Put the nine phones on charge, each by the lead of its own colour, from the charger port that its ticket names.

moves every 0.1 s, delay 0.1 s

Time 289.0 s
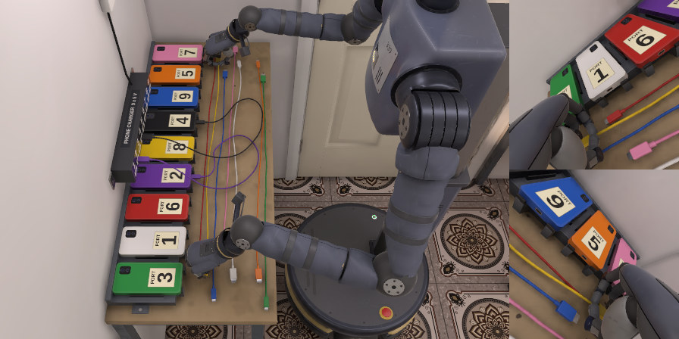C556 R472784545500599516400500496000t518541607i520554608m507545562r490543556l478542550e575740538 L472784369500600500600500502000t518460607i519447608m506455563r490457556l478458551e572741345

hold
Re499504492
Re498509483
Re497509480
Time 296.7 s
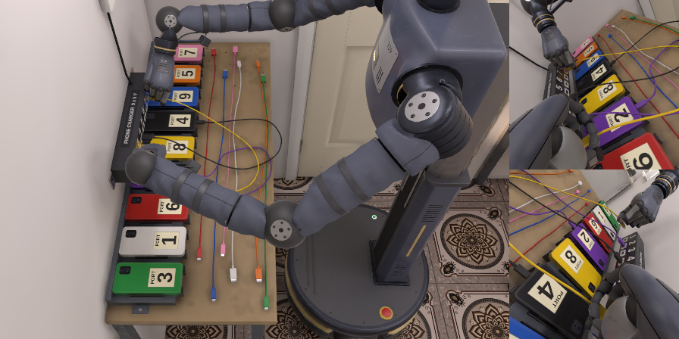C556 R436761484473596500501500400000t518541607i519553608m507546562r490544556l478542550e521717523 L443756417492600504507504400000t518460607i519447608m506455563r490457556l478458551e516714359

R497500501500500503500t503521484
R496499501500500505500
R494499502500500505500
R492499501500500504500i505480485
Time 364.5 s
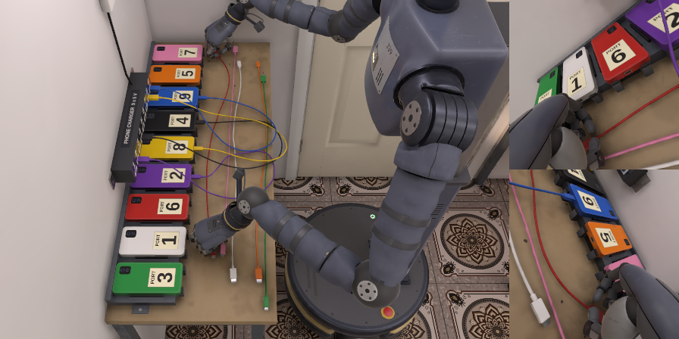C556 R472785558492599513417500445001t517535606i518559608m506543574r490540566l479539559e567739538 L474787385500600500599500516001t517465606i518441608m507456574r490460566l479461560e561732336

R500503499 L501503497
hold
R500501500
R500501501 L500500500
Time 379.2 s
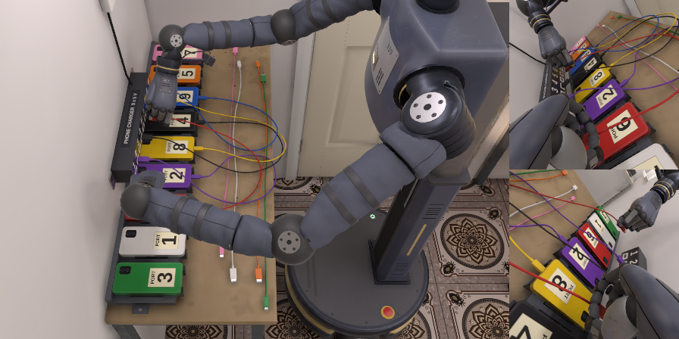C556 R439761466472596500500500400000t518540607i520553608m506546562r490544556l478542551e522723516 L443759399489599505502505400000t519459606i519447607m507455563r490457556l478458551e519709348

hold
hold
hold
hold
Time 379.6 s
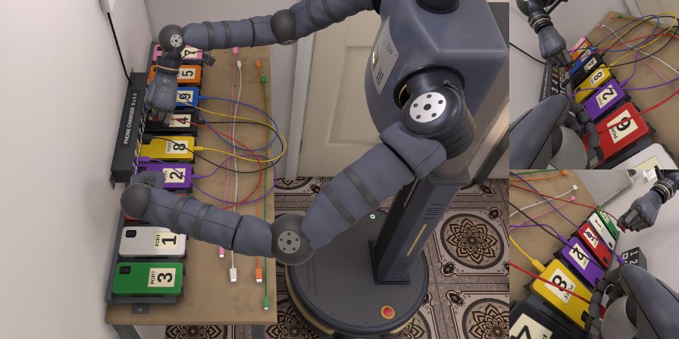C556 R439761466472596500500500400000t518540607i520553608m506546562r490544556l478542551e522723516 L443759399489599505502505400000t519459606i519447607m507455563r490457556l478458551e519709348

R498499500
R496499500500502500500
R495499500500503500500
R494499501500503500500
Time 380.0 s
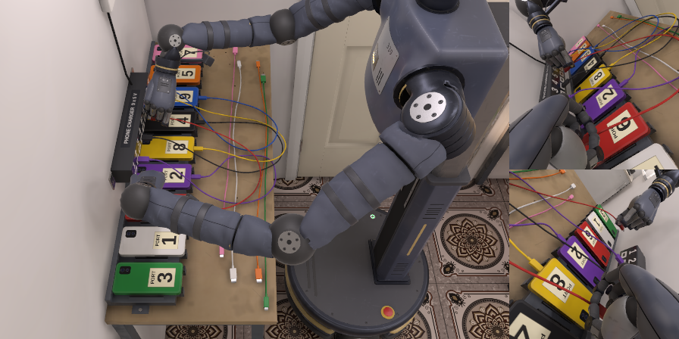C556 R438761466473596501498500400000t518540607i520553608m506546562r490544556l478542551e522722516 L443759399489599505502505400000t519459606i519447607m507455563r490457556l478458551e519709348

R493499501 L500500500
R494500500
R495500500
R495499500t501513492i501488492
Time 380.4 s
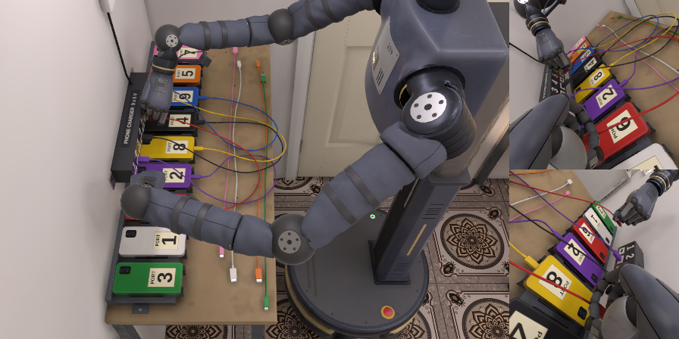C556 R436761466473596501497500400000t518540607i520553608m506546562r490544556l478542551e520721515 L443759399489599505502505400000t519459606i519447607m507455563r490457556l478458551e519709348

Rt502515490i502486490
Rt502517488i502484489
Rt503519486i503483487
Rt503521485i504481486
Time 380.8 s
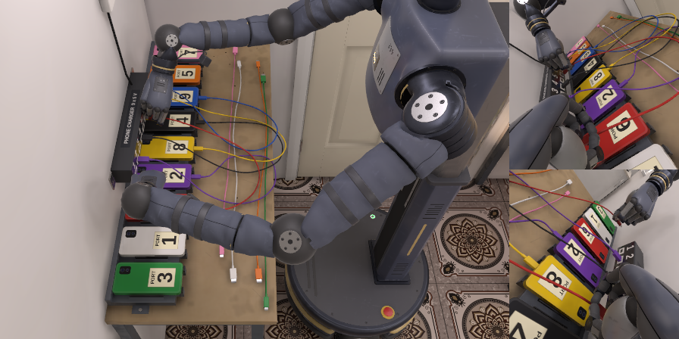C556 R436760466473596501497500400000t517541607i519553608m506546562r490544556l478542551e520721515 L443759399489599505501505400000t519459606i519447607m507455563r490457556l478458551e519709348

Rt503522484i504480485
R497500500
R498500500t504522484
R501500500500501501500
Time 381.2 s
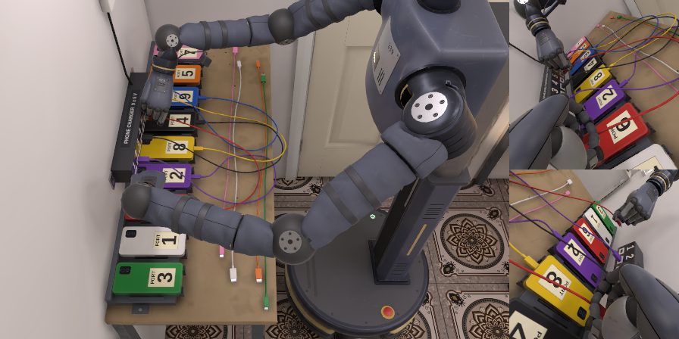C556 R436761466473596501497500400000t517541607i519553608m506546562r490544556l478542551e520721515 L443759399489599505502505400000t519459606i519447607m507455563r490457556l478458551e519709348

R503499500500501502500
R502499500500501503500
R501499500500501504500t503520485i504482486
Rt503516489i503485490m500500499r500500499l500500499
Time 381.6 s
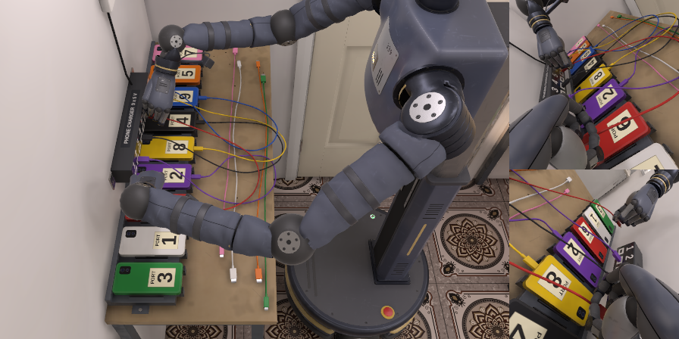C556 R437760466469595502495500400000t517541607i519553608m506546562r490544556l478542551e522723516 L443759399490599505502505400000t519459606i519447607m507455563r490457556l478458551e519709348

Rt502512493i502489493
R501500500t502511494i502490494
Rt502511493m500500501
Rl500500501
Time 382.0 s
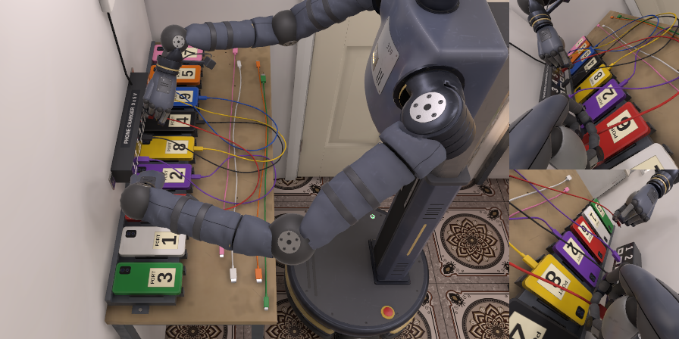C556 R437760466468595502495500400000t517540607i519553609m506546561r490543555l478542550e523724517 L443759399489599505502505400000t519459606i519447607m507455563r490457556l478458551e519709348

Rr500500501
hold
Rl501500500
hold
R500501500500501498500
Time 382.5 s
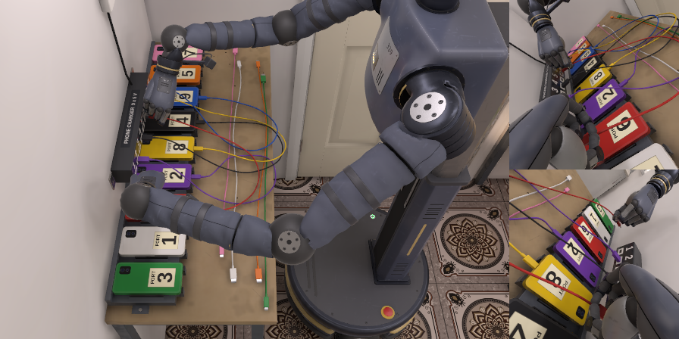C556 R437760466468595502495500400000t517540607i519553609m506546562r490543556l478542551e523724517 L443759399489599505502505400000t519459606i519447607m507455563r490457556l478458551e519709348

R500501500500501497500
R500501500500500497500
R500501500500500497500
hold
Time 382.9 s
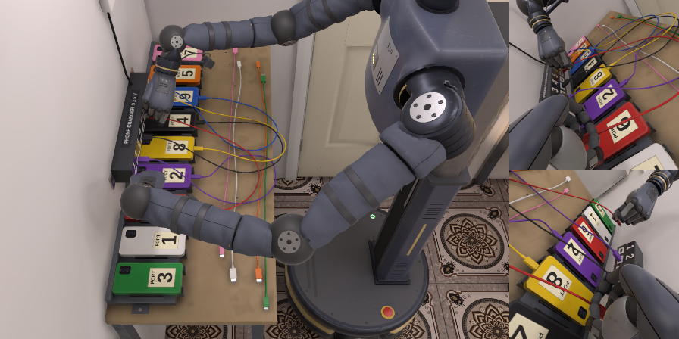C556 R437761466471596502494500400000t517540607i519553609m506546562r490543556l478542551e522723516 L443759399489599505502505400000t519459606i519447607m507455563r490457556l478458551e519709348

hold
hold
R500500501
R498500501
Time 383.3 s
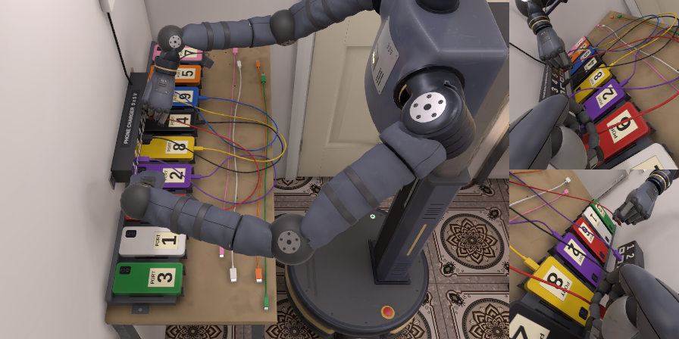C556 R437761466473596502494500400000t517540607i519553609m506546562r490543556l478542551e522723516 L443759399489599505502505400000t519459606i519447607m507455563r490457556l478458551e519709348

R496500501
R495500500
R495500500t502512492i502489492
R495499500t502515491i503487491
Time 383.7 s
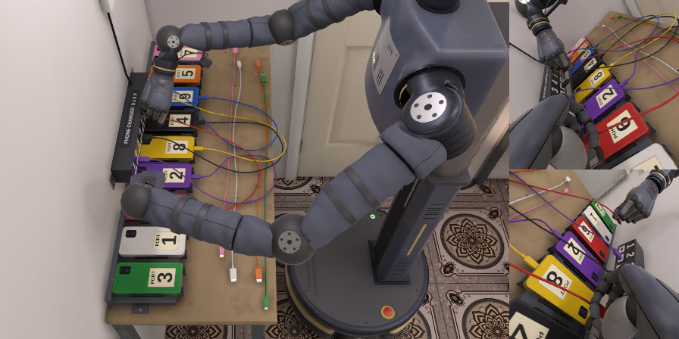C556 R436761466473596502494501400000t517540607i519553608m506546562r490543556l478542551e521722515 L443759399489599505502505400000t519459606i519447607m507455563r490457556l478458551e519709348

R495499500t503517489i503485490
Rt503518487i503483488
Rt503520485i504482486
Rt504522484i505480485
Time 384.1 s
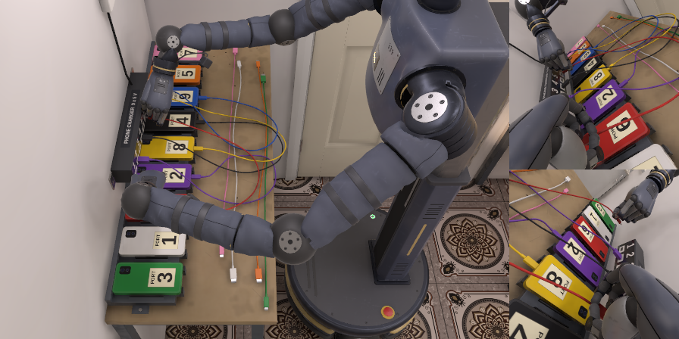C556 R436761466473596502494501400000t517541607i519553608m506546562r490543556l478542551e521722515 L443759399489599505501505400000t519459606i519447607m507455563r490457556l478458551e519709348

R495499500500501501500
R495499500503501501500
R495499500507500502500
R495498500511499503500
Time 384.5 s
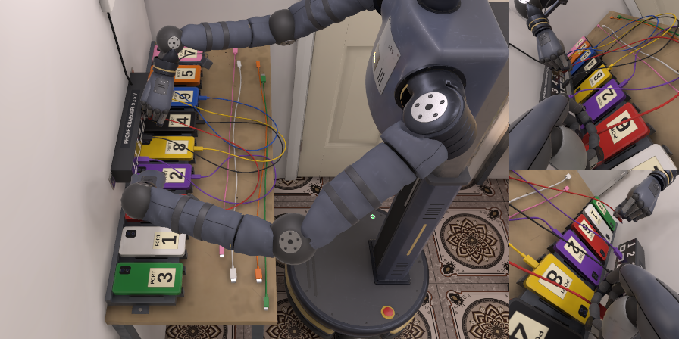C556 R436761466472596506493504400000t517541607i519553608m506546562r490543556l478542551e521722515 L443759399489599505502505400000t519459606i519447607m507455563r490457556l478458551e519709348

R494497500514499503500
R494497499516499503500
R494498500516500503500
R493499501512500503500
